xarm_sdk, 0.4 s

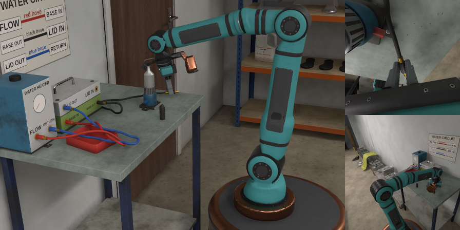R 470 -152 43, -18 -4 -98, 25 -97 0, 14. Camera 277 1779 721, 9 -92 -38, -100 -9 -2
arm.set_servo_cartesian([469.5, -152.2, 43.3, -179.8, 10.5, 14.5])
arm.set_gripper_position(112)

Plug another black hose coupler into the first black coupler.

arm.set_servo_cartesian([482.4, -176.0, 104.8, -180.0, 10.3, 33.9])
arm.set_gripper_position(4)
